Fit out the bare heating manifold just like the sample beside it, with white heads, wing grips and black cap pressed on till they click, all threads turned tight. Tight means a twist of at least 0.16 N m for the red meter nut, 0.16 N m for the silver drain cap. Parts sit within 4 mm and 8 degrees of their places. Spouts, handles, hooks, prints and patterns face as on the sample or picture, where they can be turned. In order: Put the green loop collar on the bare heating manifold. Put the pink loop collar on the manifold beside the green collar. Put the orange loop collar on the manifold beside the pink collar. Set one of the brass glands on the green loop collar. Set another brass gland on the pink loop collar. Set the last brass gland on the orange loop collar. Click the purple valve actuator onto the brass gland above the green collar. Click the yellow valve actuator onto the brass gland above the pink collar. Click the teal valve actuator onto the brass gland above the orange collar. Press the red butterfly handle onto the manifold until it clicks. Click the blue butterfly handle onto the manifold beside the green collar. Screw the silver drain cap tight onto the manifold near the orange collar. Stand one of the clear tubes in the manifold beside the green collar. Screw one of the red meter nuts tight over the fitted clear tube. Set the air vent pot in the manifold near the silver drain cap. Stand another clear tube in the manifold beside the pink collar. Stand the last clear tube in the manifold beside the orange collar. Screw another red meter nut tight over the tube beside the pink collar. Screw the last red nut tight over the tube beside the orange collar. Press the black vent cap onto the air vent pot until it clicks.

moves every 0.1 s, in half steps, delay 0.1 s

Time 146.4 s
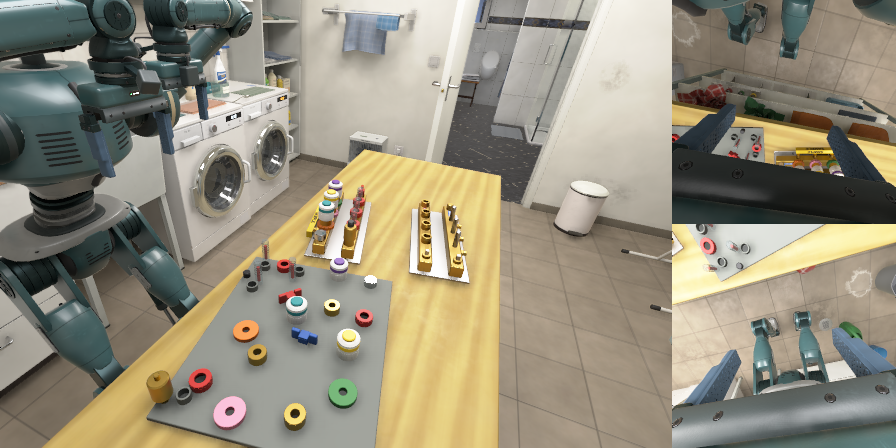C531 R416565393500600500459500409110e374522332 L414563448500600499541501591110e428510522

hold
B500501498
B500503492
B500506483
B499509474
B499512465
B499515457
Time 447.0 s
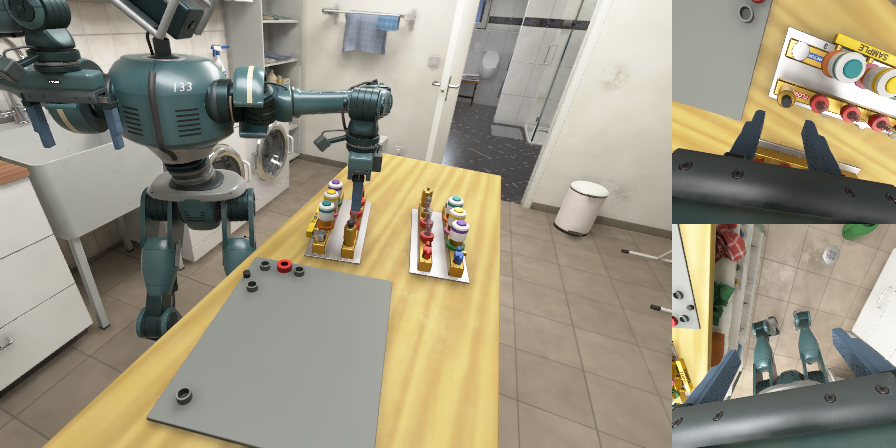C531 R383565409500600500400500492110e309521417 L510596426501600500508500600045e526555497

L397526455500488500500
L400534459500486500500
L410542464500486500500
L423550468498488502500
L442560476498488502500
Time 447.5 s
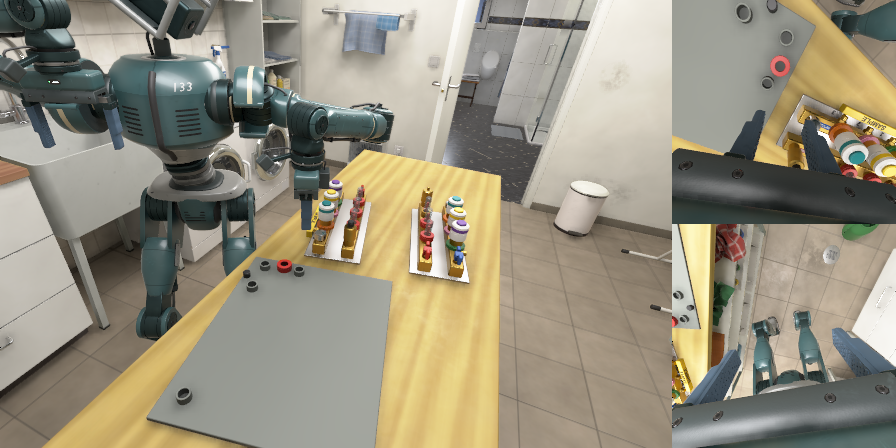C531 R382565409500600500400500492110e309521417 L484603414501600500496501600045e525566474

L457566484500488500500
L477568491500488500500
L489566495500488500500
L498552500
L498534500498496500500
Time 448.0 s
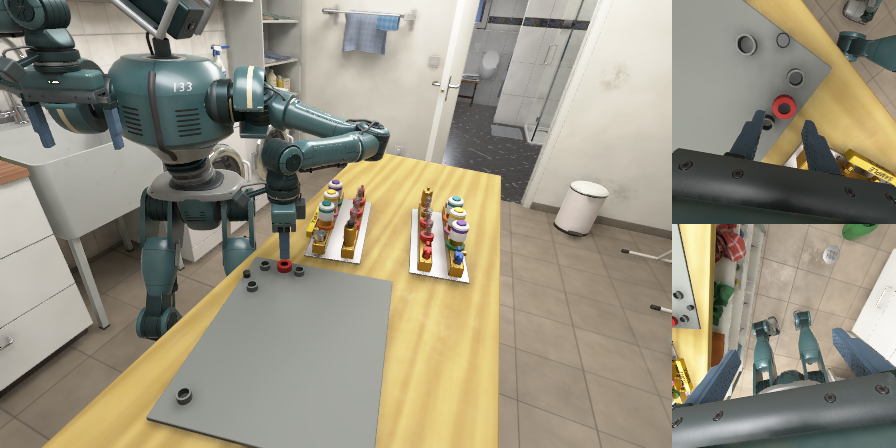C531 R382565409500600500400500492110e309521417 L474620410500600500485501599045e522573467

L500516500
L500504500500498500500
hold
hold
L500506500
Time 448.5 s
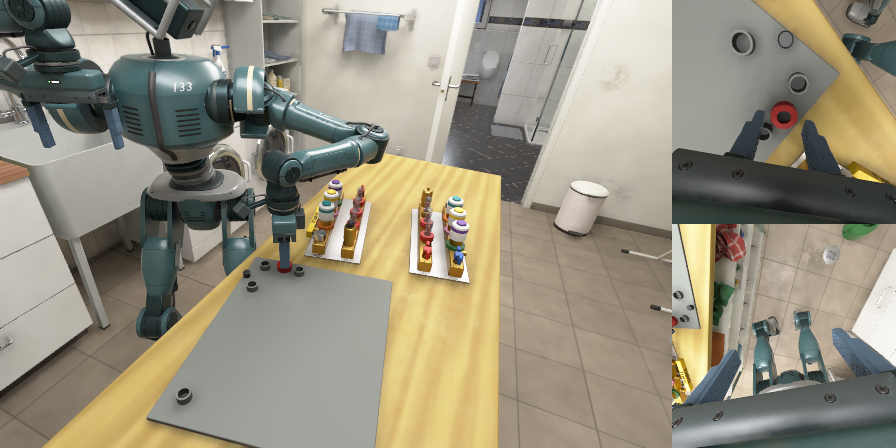C531 R383565409500600500400500492110e309521417 L474624410500600499483501598045e522574468

L500514500
L500522500
L500526500
L500524500
L500516500
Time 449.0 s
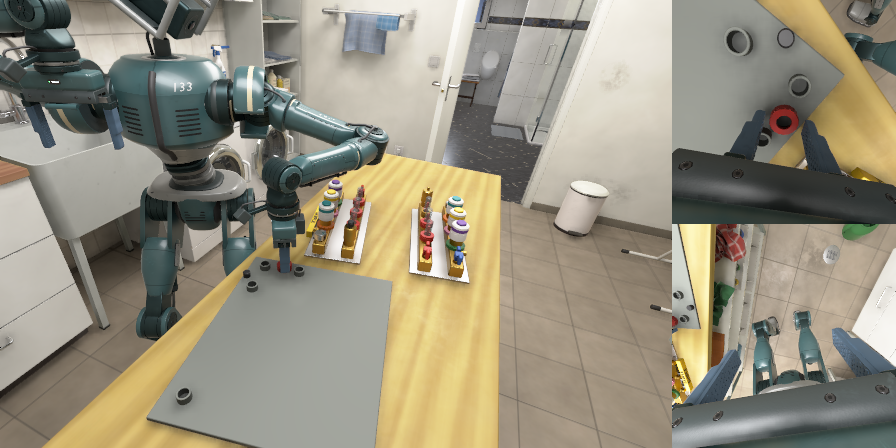C531 R383565409500600500400500492110e309521417 L474628410500600499483501598045e521576468

hold
hold
L500500500500500500460
L500500500500500500460
L500500500500500500460
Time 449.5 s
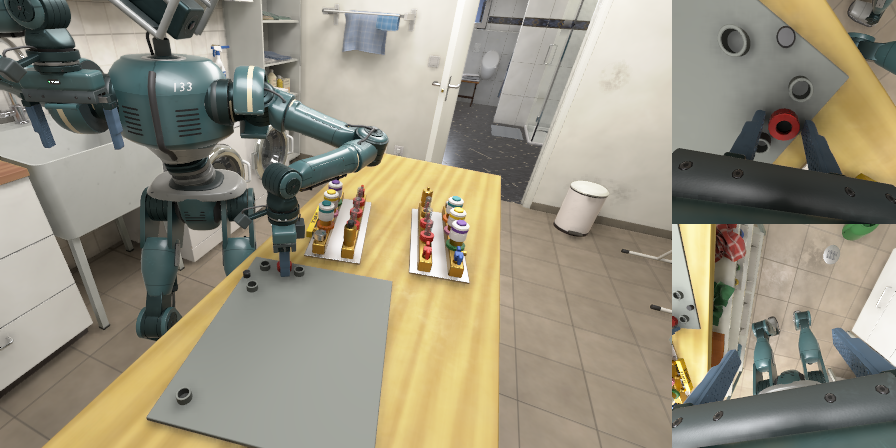C531 R382565409500600500400500492110e309521417 L474630410500600499483501598043e521576468

L500500500500500500466
hold
hold
L500488500
L500474500
L500462500e504482497
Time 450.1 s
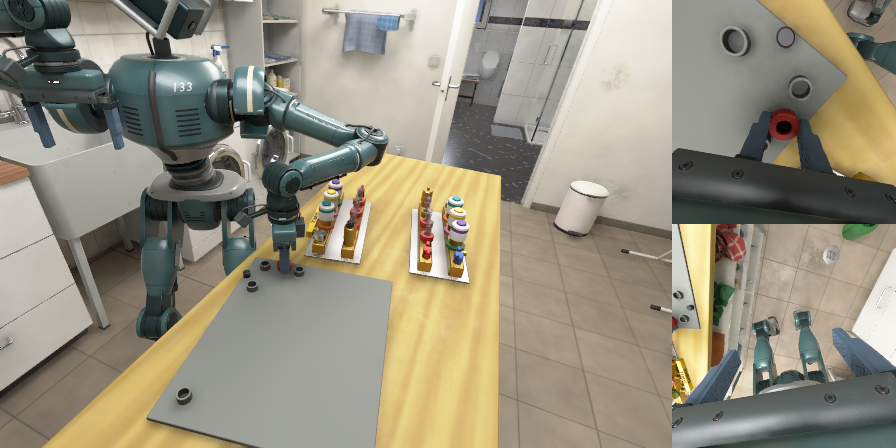C531 R383565409500600500400500492110e309521417 L474629410500600499483501599032e521576468

L500456500
L500454500
L500454500
L502454500
L502452498
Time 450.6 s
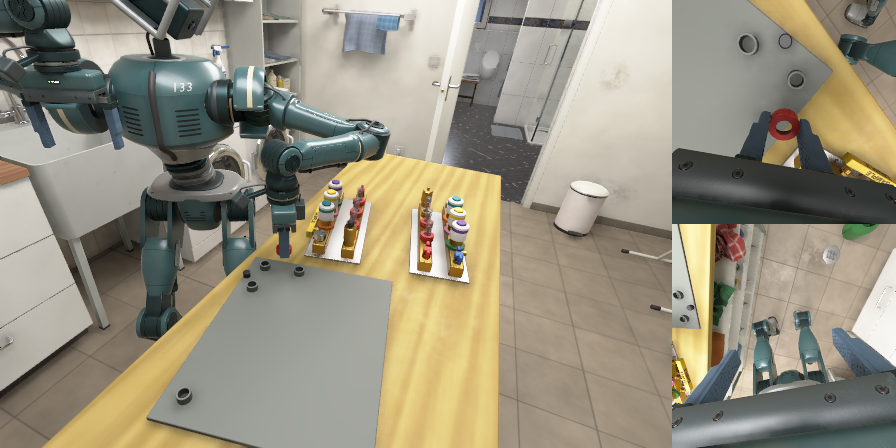C531 R383565409500600500400500492110e309521417 L474617410500600499483501598032e522572467

L502454500500496500500
L506456503500490500500
L515462508500482500500
L526468513500472500500
L535474518500466500500
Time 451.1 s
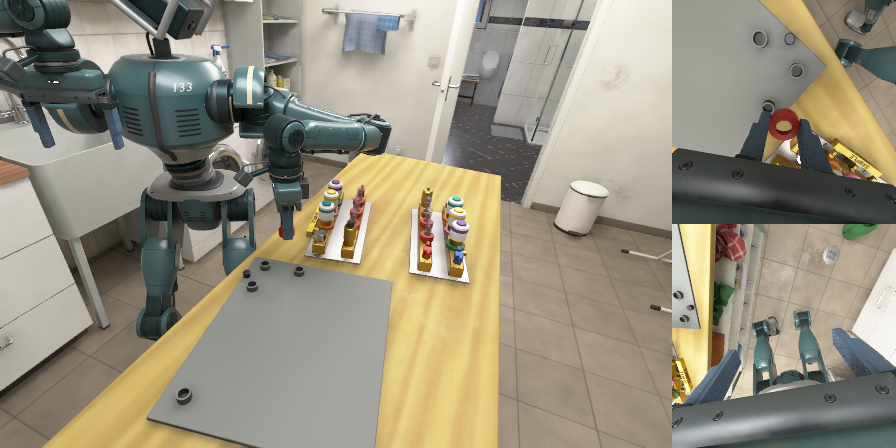C531 R382565409500600500400500492110e309521417 L476606411500600499473501596032e522569467

L537478519500466500500
L539482519500468500500
L539486519500468500500
L539488519500466500500
L539490519500466500500
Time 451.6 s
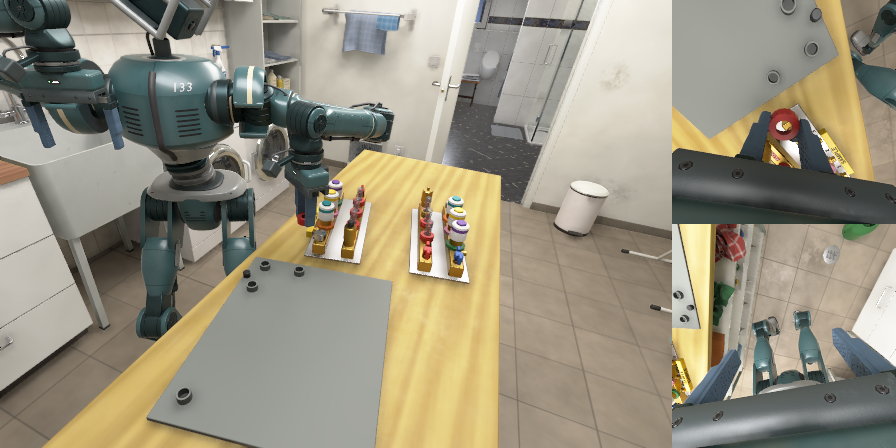C531 R383565409500600500400500492110e309521417 L486601416500600499446501584032e525564477

L541490521500466500500
L541490521500468500500
L541492521500468500500
L541494521500466500500
L541494521500466500500
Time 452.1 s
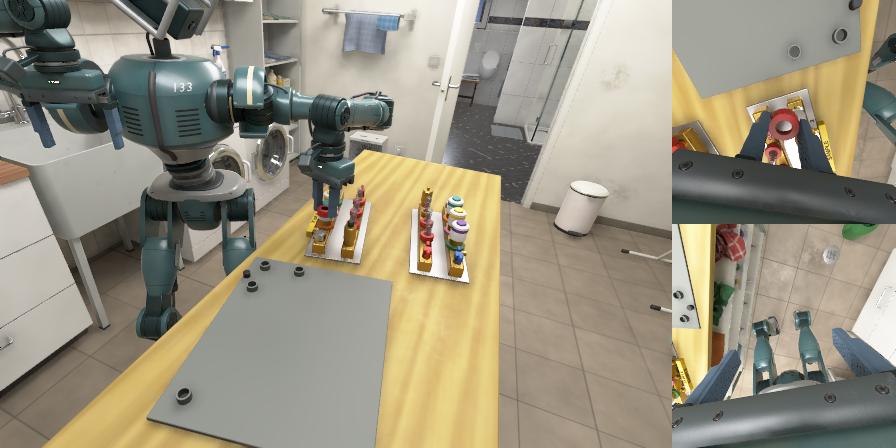C531 R383565409500600500400500492110e309521417 L497599422500600499423501564032e526560488

L539492521500468500500
L539494523500468500500
L541494523500466500500
L541496523502466500500
L539496521502468500500
